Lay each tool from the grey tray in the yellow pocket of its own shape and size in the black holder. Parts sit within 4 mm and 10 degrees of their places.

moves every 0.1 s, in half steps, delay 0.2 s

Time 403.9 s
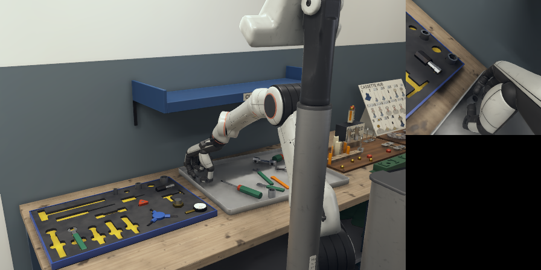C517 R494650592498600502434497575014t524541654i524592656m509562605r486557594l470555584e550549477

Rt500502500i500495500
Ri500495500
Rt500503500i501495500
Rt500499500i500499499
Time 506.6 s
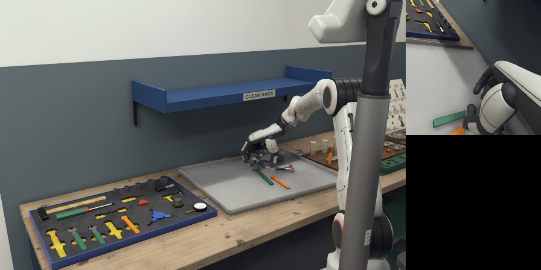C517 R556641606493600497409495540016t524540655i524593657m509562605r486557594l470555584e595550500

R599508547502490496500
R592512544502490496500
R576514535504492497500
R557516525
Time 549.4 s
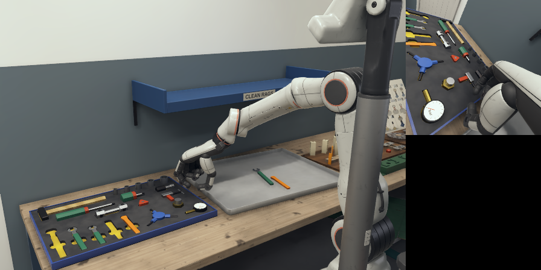C517 R492641553493600496408496539010t524544654i525589656m509561605r486557593l470556584e584539470

R604504539495472497500
R604504539495472497500
R602506538495472497500
R602506538495472497500
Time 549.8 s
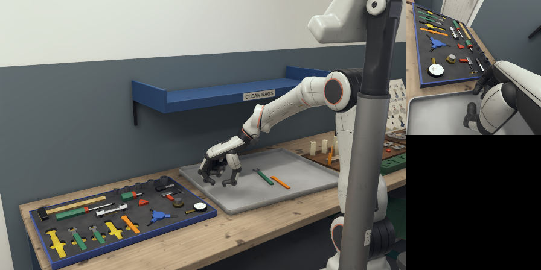C517 R512642561493600494403495522010t524544654i525589656m509561605r486557593l470556584e587540476

R604506539495472497500
R605506537496472495500
R605508537496472495500
R604508539496472495500
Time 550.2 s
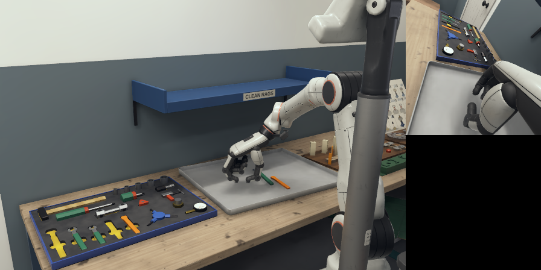C517 R534642569494599491400494502010t524544654i525589656m509561605r486557593l470556584e589543487

R602510538496472495500
R600514537496472495500
R588518530496476495500
R569522523496482495500
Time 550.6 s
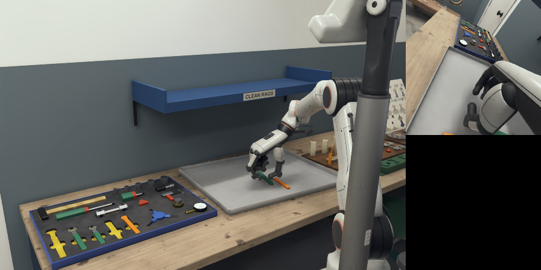C517 R559644579497599489402494479010t524544654i525589656m509561605r486557593l470556584e594550500

R544520514496488495500
R524516506498492495500
R508508502
R501502498
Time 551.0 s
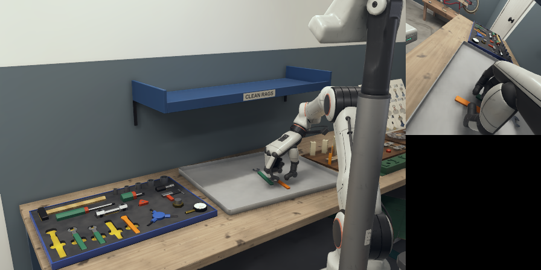C517 R574648584498599486406494466010t524544654i525589656m509561605r486557593l470556584e598557510

hold
hold
hold
hold
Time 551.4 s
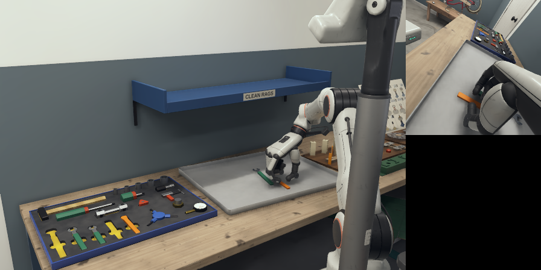C517 R575649584500599486407495464010t524544654i525589656m509561605r486557593l470556584e598558511

hold
R498500499
hold
R499498497
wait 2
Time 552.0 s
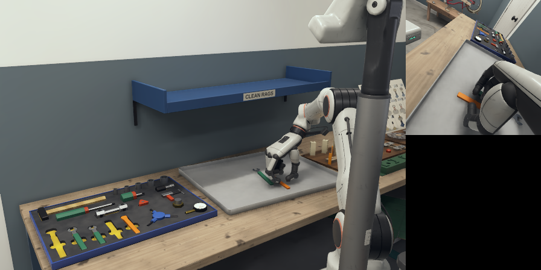C517 R575650584501599486407496464010t524544654i525589656m509561605r486557593l470556584e598558511

R499508497
R499516497
R499516497
R501508498
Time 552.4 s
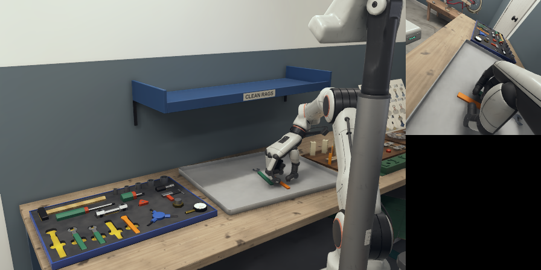C517 R575650584501599486407496464010t524544654i525589656m509561605r486557593l470556584e598558511

R501502498
hold
hold
Rt500505500i500495500
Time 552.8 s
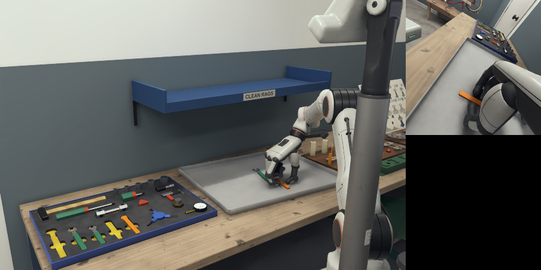C517 R575653584501599486407496464010t524544654i525589656m509561605r486557593l470556584e598559512

hold
Ri500495500
Rt500502501i500495500
Rt500502501i500495500
Rt500503500i500498500
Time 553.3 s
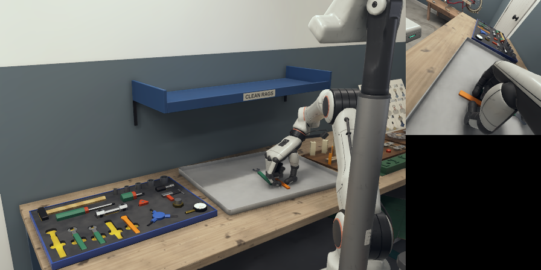C517 R575653584501599486407496464003t524548654i525585657m509561605r486557593l470556584e598559512

Rt500501499i500498499
Rt501503498i501495497m500500496r500501497l501500497
Rt501505497i501493496r500500496l501501496
Rm500500495r500500496
R500496500t501507497i501493497m500500495r500500496l501501496
